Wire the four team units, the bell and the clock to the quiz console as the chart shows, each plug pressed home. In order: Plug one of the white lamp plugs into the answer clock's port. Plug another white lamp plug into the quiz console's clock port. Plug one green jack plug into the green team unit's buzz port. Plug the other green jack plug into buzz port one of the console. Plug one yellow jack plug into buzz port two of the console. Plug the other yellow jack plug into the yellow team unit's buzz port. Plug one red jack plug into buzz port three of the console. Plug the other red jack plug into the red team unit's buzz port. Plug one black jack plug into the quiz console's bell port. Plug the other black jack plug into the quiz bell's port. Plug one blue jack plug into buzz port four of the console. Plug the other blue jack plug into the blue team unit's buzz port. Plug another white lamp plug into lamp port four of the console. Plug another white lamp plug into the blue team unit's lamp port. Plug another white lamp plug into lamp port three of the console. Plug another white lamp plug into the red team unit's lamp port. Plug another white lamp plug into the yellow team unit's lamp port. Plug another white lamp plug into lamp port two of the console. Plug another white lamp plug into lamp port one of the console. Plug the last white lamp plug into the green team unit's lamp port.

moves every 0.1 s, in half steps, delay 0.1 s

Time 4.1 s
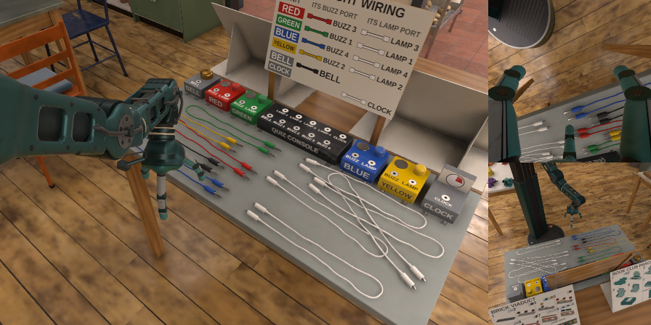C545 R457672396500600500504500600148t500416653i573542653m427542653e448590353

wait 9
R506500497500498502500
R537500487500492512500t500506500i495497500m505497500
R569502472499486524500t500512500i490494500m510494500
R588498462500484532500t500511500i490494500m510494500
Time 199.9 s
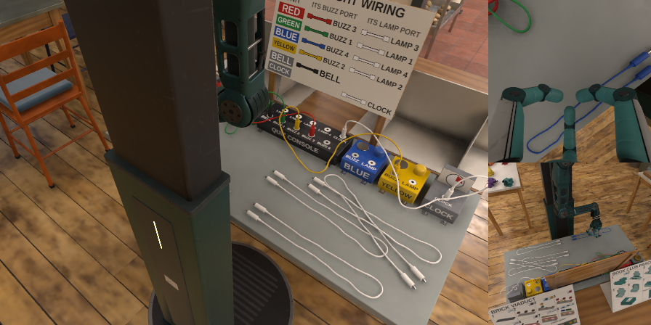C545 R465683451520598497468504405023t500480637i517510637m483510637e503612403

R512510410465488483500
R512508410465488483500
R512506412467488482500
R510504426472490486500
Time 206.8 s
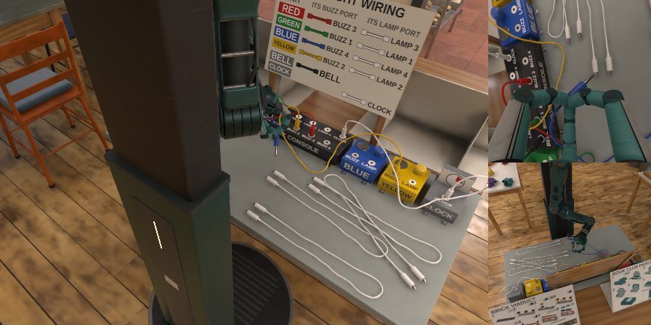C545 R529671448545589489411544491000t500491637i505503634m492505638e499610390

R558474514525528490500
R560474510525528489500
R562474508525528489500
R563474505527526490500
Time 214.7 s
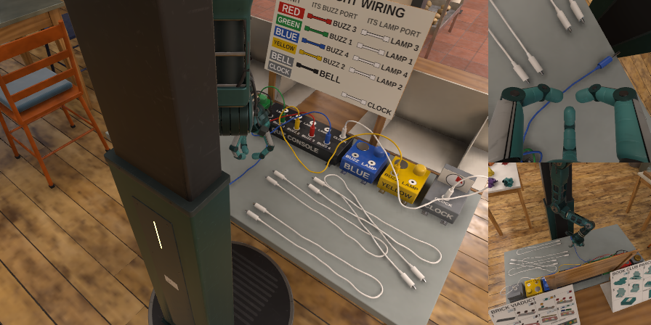C545 R505682432488594467403496524023t500480636i517510636m482510636e496611391

R456508462486484532500
R463504467489486526500
R472502474493490519500
R486502484495496511500
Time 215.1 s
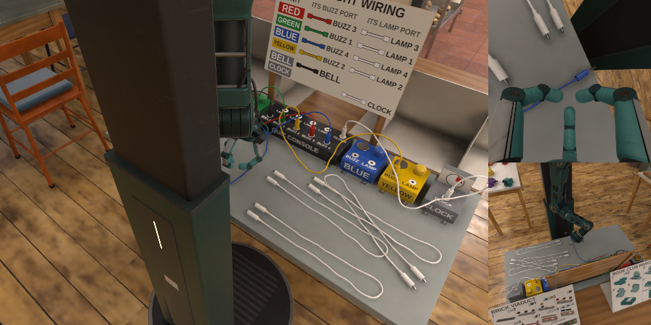C545 R495684424473586456404477514023t500480636i517510636m482510636e497610389

hold
R500502500500500502500
hold
hold
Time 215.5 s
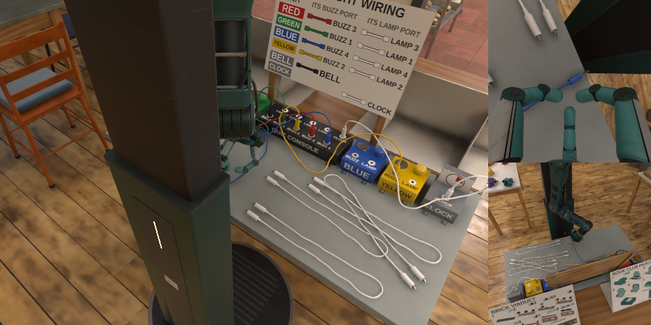C545 R493684422470584454405473513023t500480636i517510636m482510636e497610388

hold
R490522483
R479544467500498500500
R479546465
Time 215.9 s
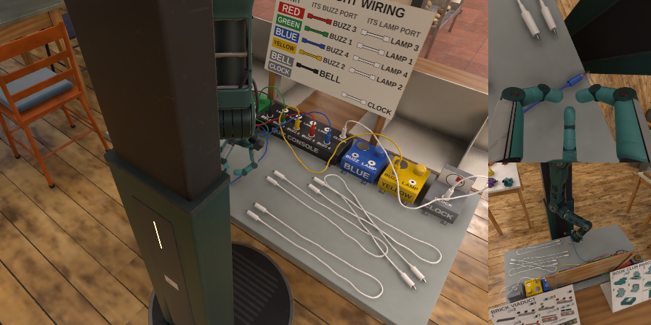C545 R492687420470583454405472512023t500480636i517510636m482510636e497610388

R487536476
R492526485
R495518493
R498510498
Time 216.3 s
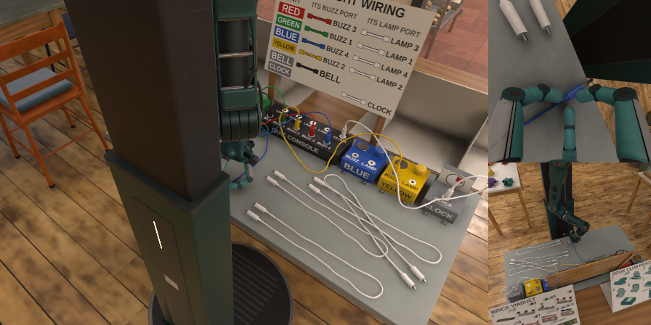C545 R489694415470583454405472512023t500480636i517510636m482510636e499610387

R498506500
hold
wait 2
R502502500t500505500i496498500m504498500
R502502498
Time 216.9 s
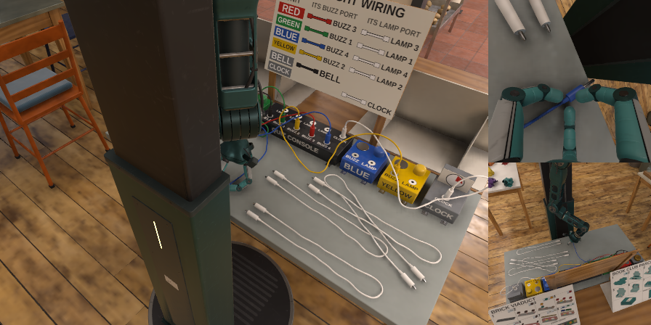C545 R489695415470584454405472512023t500480636i517510636m482510636e500610387

R502502498
Rt500504500i496498500m504498500
Rt500504500i496498500m504498500
Rt500504500i500500501
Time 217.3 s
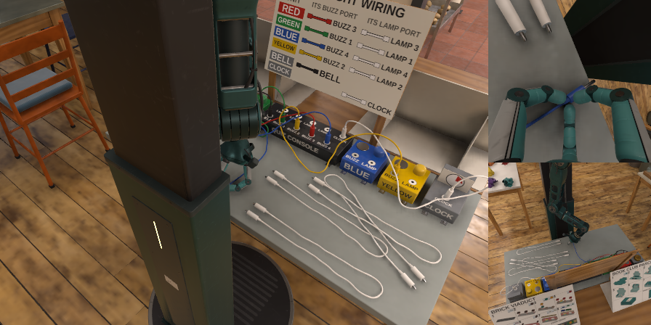C545 R489696415470584454405472512014t500485636i513508636m486508636e500610387

Rt500504500m504498500
Rt500499500i499499500m501500500
R500502500t500502498i495497497m504498497
Rt500503497i494496496m505497496
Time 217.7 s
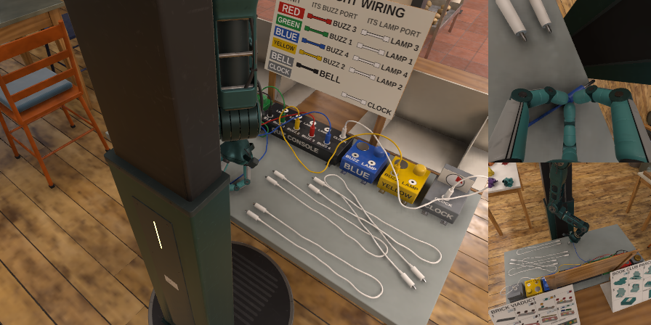C545 R489696415470583454405472512010t500488637i513507637m489507637e500610387

Ri494496497
R500500500
R500494500t500504498i496498499m505497497
R500488498
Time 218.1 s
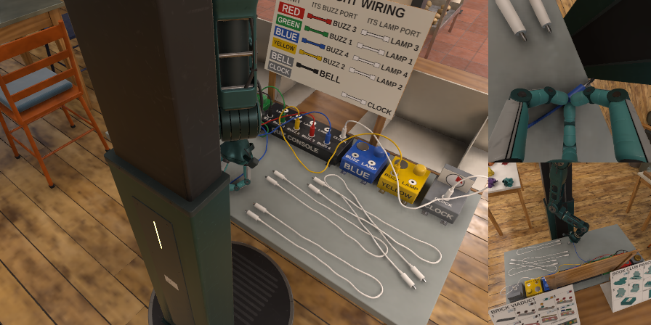C545 R489696415470583454405472512007t500488636i509505634m489506636e500610387

R500476498t500504497m505497497
R500468500t500505497i497498499m506497496
R500476502m507496496
R500490500t500505496i497498498m507496495
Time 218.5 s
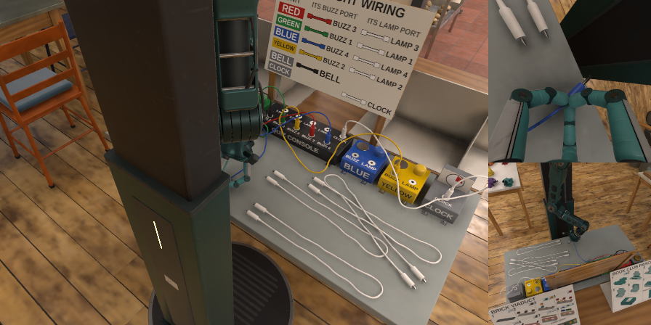C545 R489691415470584454405472512003t500490636i506504633m490506636e500609385

R500498500t500506496i496498498m508495494
Rt500507495i495497497m509495493
hold
Rt500508495i494497496m511494492
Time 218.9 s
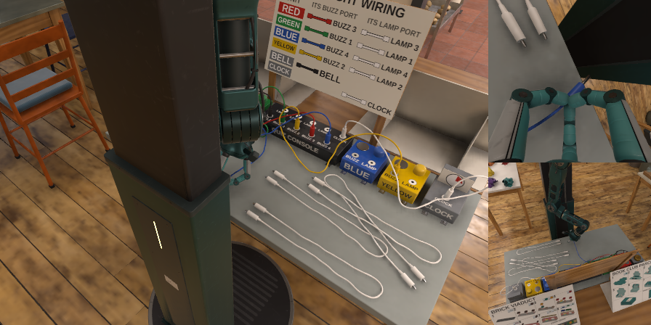C545 R489690415470584454405472512002t500490636i505503633m491505636e500609384

R505498503500502498500
R528488524500506486500t500509494i493496495m512493491
R555476545503512475500
R570470553504518469500t500511493i492495493m513492489
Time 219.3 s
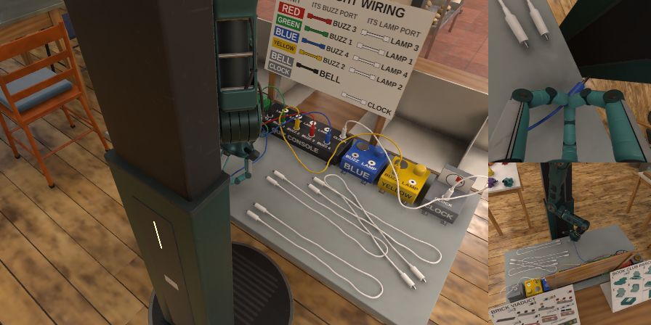C545 R491689416472585454404476513001t500490636i505503634m491505636e499609385

R575468548506520467500t500511492i491495492m514492488
R576466542507518467500t500512492i490494492m515492488
R578466536508518469500t500512491i490494491m515491487
R579468531510518468500i489494491m516491487
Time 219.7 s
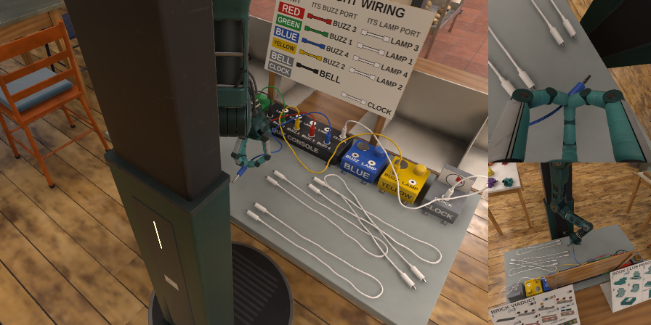C545 R507683427486591461403496526001t500490637i505503634m491505637e495611390

R579470527512516468500t500513490i488493489m517490485
R577472520514514468500t500514490
R577472516516514470500t500514489i487493488m518490484
R574474512516514470500
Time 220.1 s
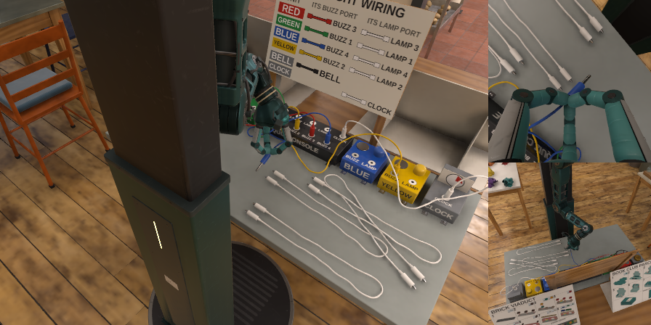C545 R523676432502595470408514538001t500490637i505503634m491505637e493611393

R574474510516514470500t500515488i486492487m519489482
R572474510518514469500
R574474510518514469500t500516487i485491486m520488481
R574472510516514468500
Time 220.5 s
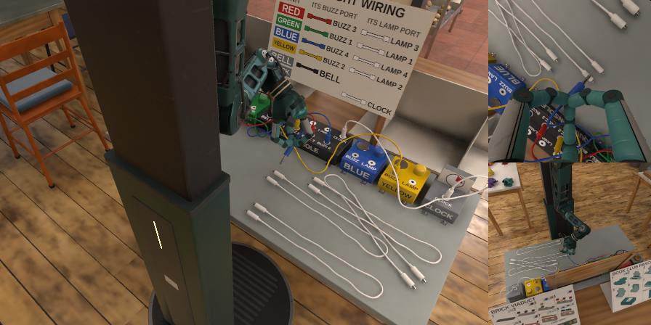C545 R539671435519596480417526550001t500490637i505503634m491505637e491611394

R576470512516516468500t500517486i484491484m521488479
R579470513516516470500
R583468513516516470500t500518485i483490483m522487478
R583466513516514470500i482490482m523487477
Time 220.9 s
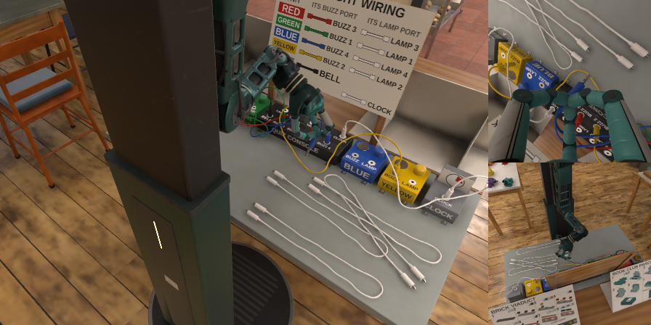C545 R558664438540591489432537564000t500490637i505503634m491505637e491612399

R583466513516514470500
R582466511518516471500t500519484i482489481m524486476
R580466509518514471500
R566470507515512476500
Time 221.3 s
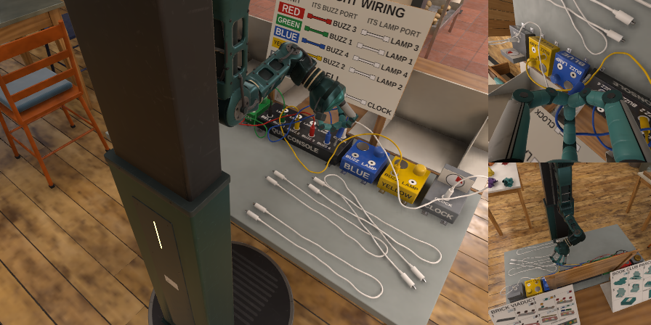C545 R574658440555583494446541574000t500490637i505503634m491505637e494612404

R549476505509508481500
R527488502505504489500t500518485i483490483m522487478
R510498499501502496500t500515489i487492488m519489483
Rm518489483
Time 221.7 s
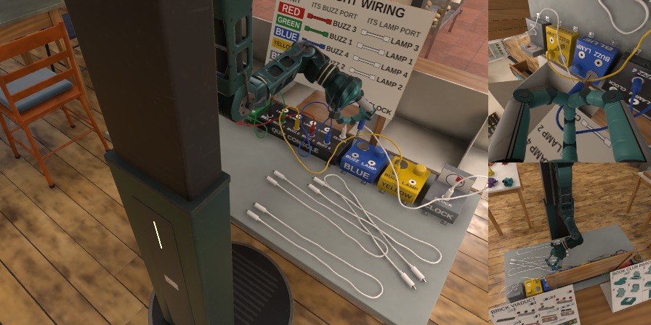C545 R585653442565576497456541580000t500490637i505503634m491505637e496612408

hold
hold
hold
R499512494507502495500
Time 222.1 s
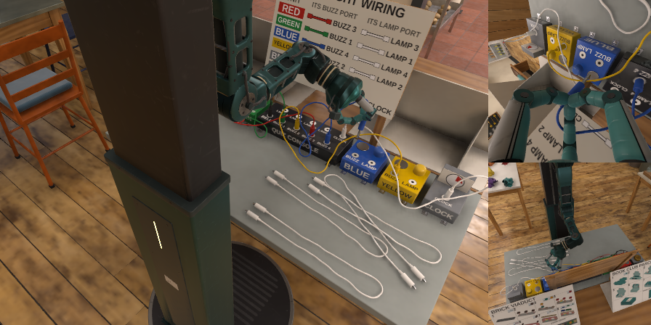C545 R585653441566575497457541580000t500490637i505503634m491505638e496612408

R500524488515502490500
R500530482518502487500
R500530484519502489500
R499536490511502492500
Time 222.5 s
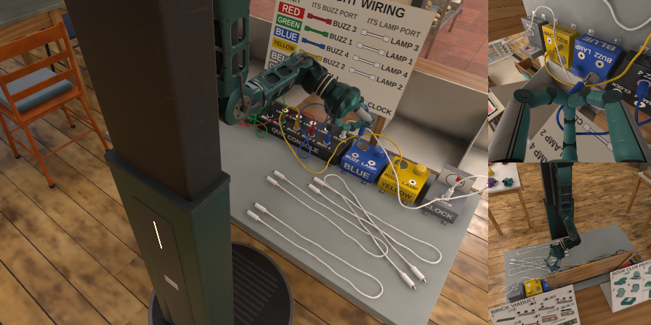C545 R585658439571570504461535585000t500490637i505503634m491505638e493612404

R500544498504502497500
R500548500
R500544502
R503526508
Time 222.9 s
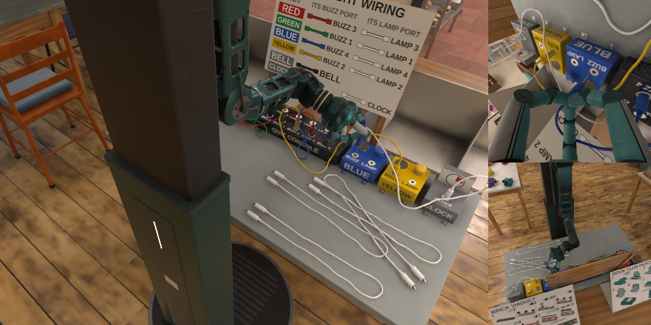C545 R585666438572569504462534586000t500490637i505503634m491505638e494612405

R506510515
R506502511
hold
R500500502
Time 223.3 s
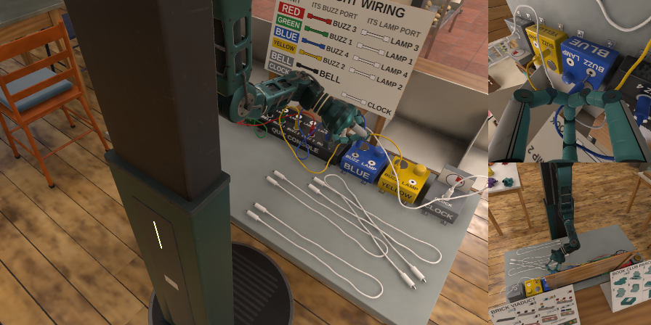C545 R586669440572569505462534586000t500490637i505503634m491505638e496612407

R500500502
hold
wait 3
R500500498
R497502496
